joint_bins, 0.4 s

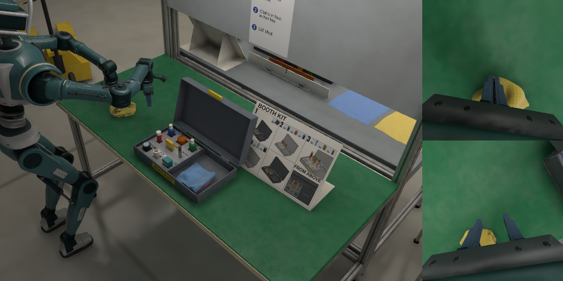R joints 79 48 -86 86 -96 86 68, 515 -270 896, 0 1 -100, -48 -88 -1, 46. L joints 77 3 -99 77 -101 78 -38, 440 -55 817, 0 1 -100, 91 -42 0, 2. Torso joints 391. Base. Camera -415 -1730 2094, 52 56 -65, 74 -68 1

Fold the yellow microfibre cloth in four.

128 128 128 128 128 128 128 107 129 130 128 131 129 129 127 8 128 128 128 128
